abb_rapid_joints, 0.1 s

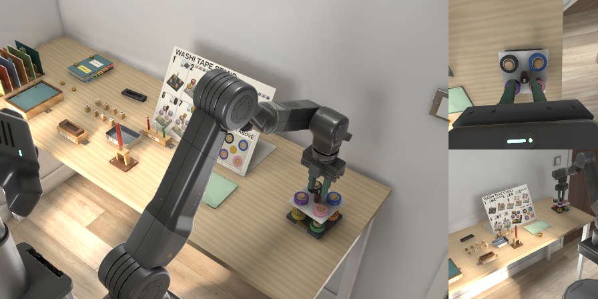R joints 8 45 69 0 66 -3, 622 -149 126, 0 0 -100, -9 -100 0, 32. Torso joints 426. Base. Camera -324 -536 1126, 60 46 -66, 61 -79 1
MoveAbsJ [8.4,45.1,69.5,0.0,65.5,-3.3], vmax, fine, tool0;
g_MoveTo 31.5;
Set_torso [426.2];
Set_base [0.0,0.0,0.0];

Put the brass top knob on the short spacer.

MoveAbsJ [4.5,40.8,74.6,-0.3,64.5,0.3], vmax, fine, tool0;
g_MoveTo 34.5;
